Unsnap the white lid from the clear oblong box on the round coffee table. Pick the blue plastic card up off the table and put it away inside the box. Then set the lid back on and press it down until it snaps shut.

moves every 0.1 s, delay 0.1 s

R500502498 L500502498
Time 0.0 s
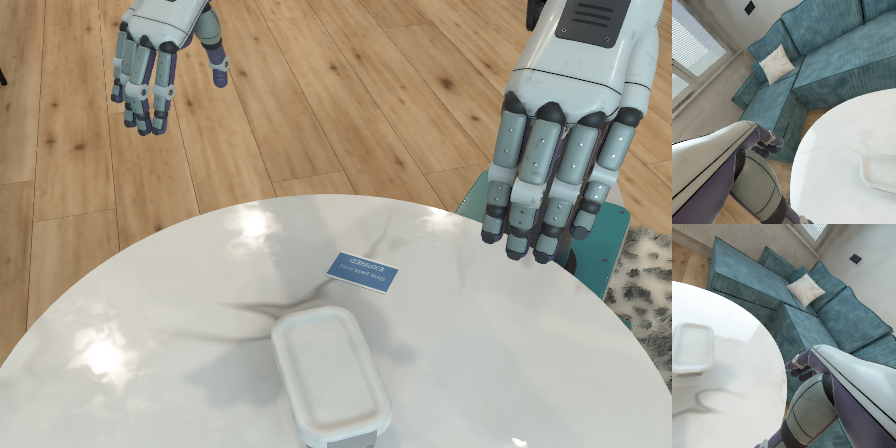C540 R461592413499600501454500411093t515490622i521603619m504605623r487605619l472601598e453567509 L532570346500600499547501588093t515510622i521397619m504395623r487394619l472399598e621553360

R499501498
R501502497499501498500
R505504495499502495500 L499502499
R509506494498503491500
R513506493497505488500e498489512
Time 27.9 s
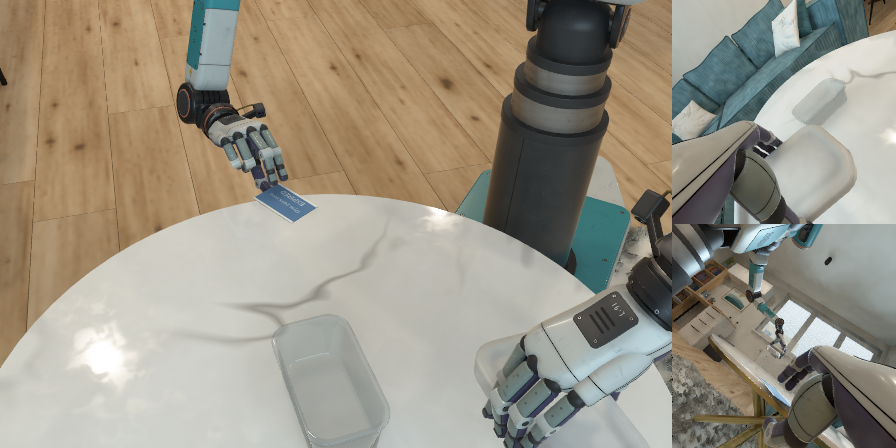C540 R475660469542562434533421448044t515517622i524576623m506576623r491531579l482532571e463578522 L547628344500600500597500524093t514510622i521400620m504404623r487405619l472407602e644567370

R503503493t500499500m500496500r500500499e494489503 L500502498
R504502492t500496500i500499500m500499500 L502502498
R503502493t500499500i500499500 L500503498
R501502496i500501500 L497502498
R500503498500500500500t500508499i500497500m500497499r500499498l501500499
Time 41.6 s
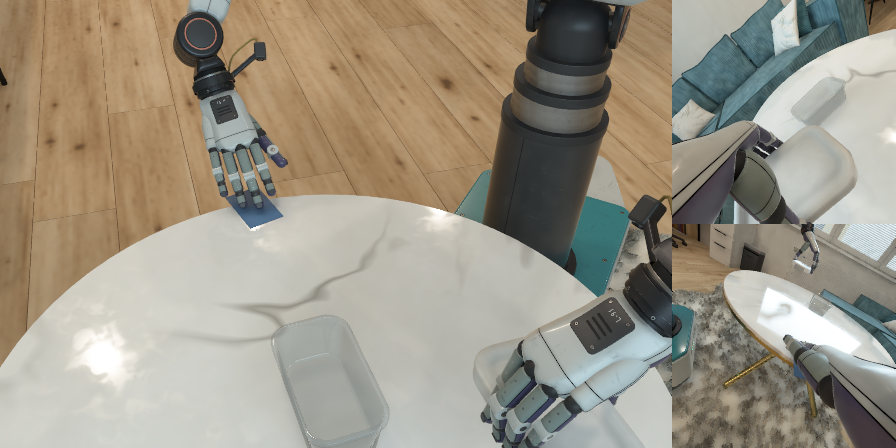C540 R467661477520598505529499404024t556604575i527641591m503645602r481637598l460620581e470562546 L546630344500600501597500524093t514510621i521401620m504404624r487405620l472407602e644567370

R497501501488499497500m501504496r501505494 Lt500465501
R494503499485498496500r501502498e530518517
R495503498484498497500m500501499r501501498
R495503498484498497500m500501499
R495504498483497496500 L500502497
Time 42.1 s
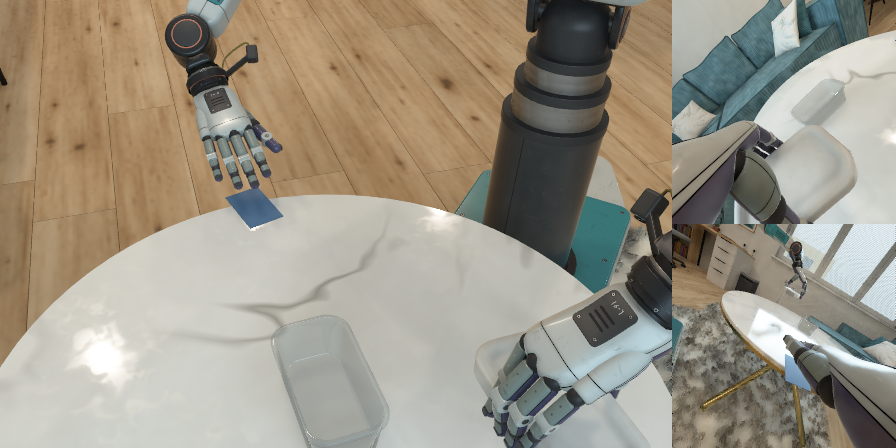C540 R466660477525595481532473409027t556604575i527641591m504650597r483641593l460620581e480572550 L547628345500600500597500524093t515510621i521401620m504404624r487405620l472407602e644567370

R494504498483497496500m500501499
R494504498484498497500
R494504498484498497500
R494504498484498496500
R494504498484498496500
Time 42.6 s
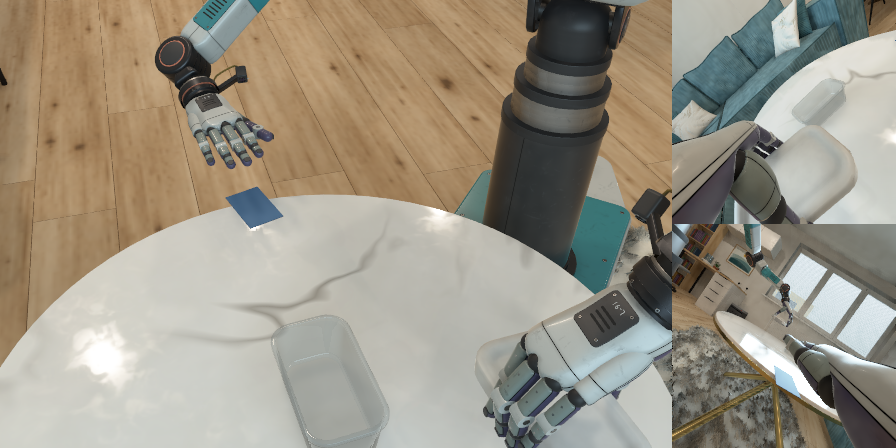C540 R463660475533582453533443424027t556604575i527641591m504651596r483642593l460620581e488587544 L547628344500600500597500524093t515510621i521401620m504404624r487405620l472407602e645567370

R494505498484498497500
R494505498485498497500
R494505498487498497500
R496505498491498498500
R497505499496499499500
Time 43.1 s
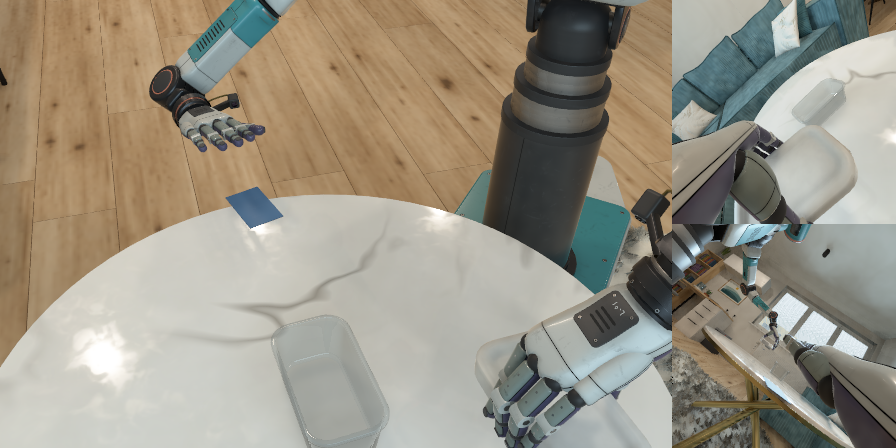C540 R461660473539563433531423445027t556604575i527641591m504651596r483642593l460620581e486597529 L547628344500600500597500524093t515510621i521401620m504404624r487405620l472407602e645567370

R498504500499500500500
hold
hold
Ri500499501m500499501r499501499
Rt510492504i500495506m500497503r499500500
Rt522468520i499484516m501487512r500482515l500495506
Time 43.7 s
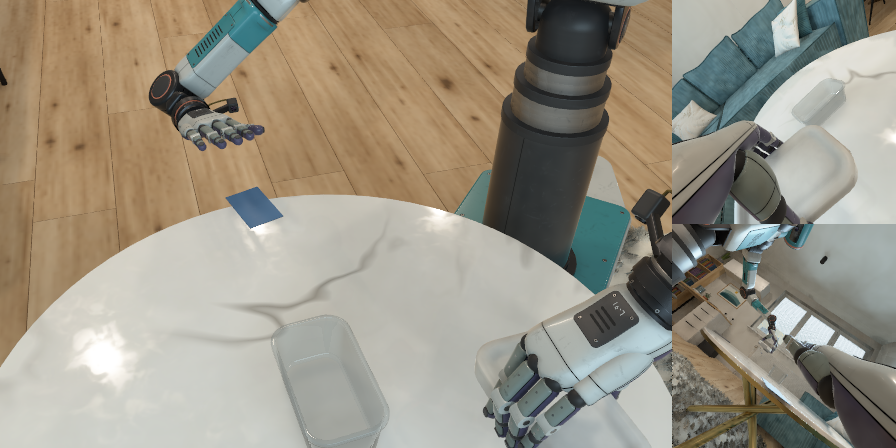C540 R461660473539562432531421447027t556604575i527640592m504650597r482642592l460620581e485598526 L547628344500600500597500524093t515510621i521401620m504404624r487405620l472407602e645567370

Rt514439537i498475521m502476519r504434525l504465521
Rt480417543i498474518m502464521r507405502l515430513
Rt441417529i498478512m501470514r508415473l519424487
Rt451447512m500479507l512447471
Rt466473499l510480475
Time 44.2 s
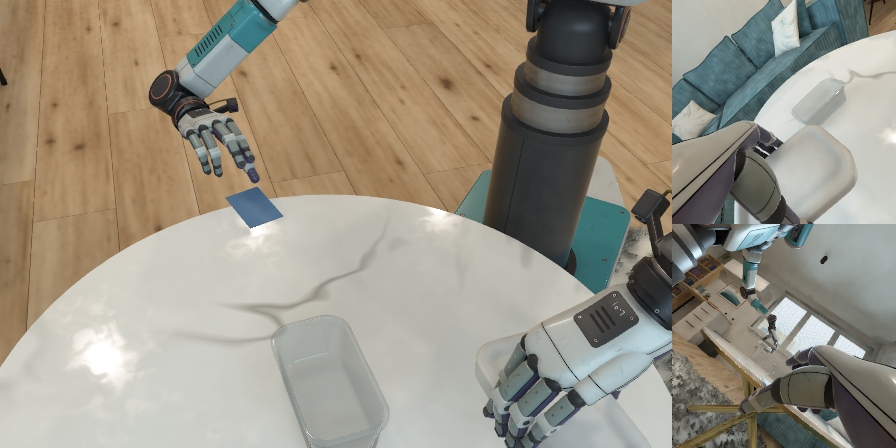C540 R461660473539562432531421447087t537508625i524608617m506611622r490540595l473542590e485598526 L547628344500600500597500524093t515510621i521401620m504404624r487405620l472407602e645567370

Rt489488497r501495492l506497490
Rt493496498i500498501m500497500r500497492l502499496
R499504498t497502498i500495502m500495500r500498494
R500504497t498507499i500492503m500492500
R502503495t500510500i500491503m500490500
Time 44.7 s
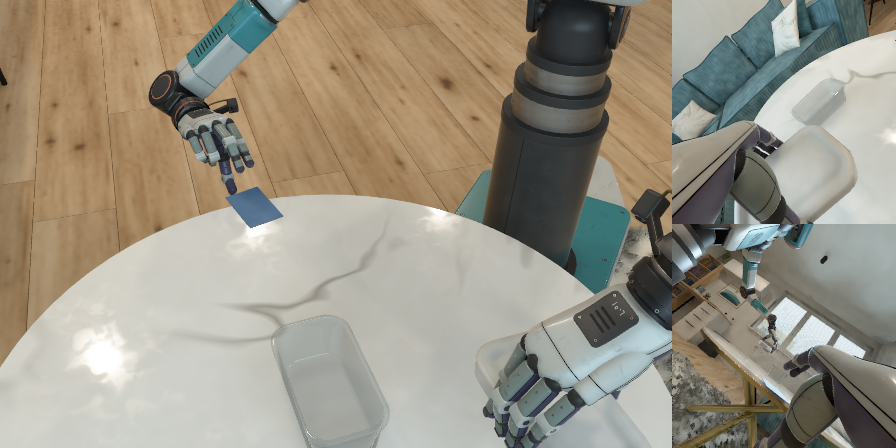C540 R461660473539562432531421447092t515494622i524601620m506602623r491531579l481532571e485599526 L547628344500600500597500524093t515510621i521401620m504404624r487405620l472407602e645567370

R503503494t500511500i500490502m500489500
R503503493t500511500i500490502m500489500
R503503493t500510500i500490501m500489500
R503503493t500509500i500489500m500489500e506494515
R503503493i500489500m500489500e505494515
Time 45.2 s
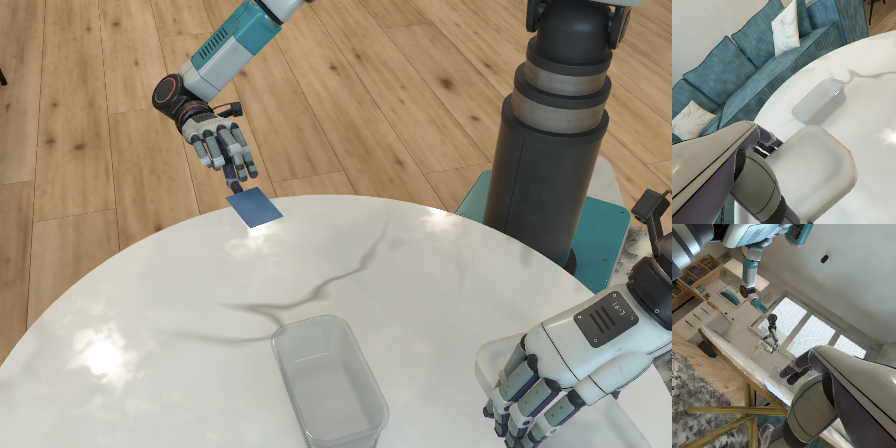C540 R463660469540562432531421447060t515510622i524585623m506585623r491531579l481532571e487599527 L547628344500600500597500524093t515510621i521401620m504404624r487405620l472407602e645567370

R503503493t500505500i500491500m500495500
R503503493t500505500i500496500m500495500
R503503493t500507500i500497500
R503503493t500499500i500497500m500496500r500500499l501500499
R503503493i500499500m500499500l501500500
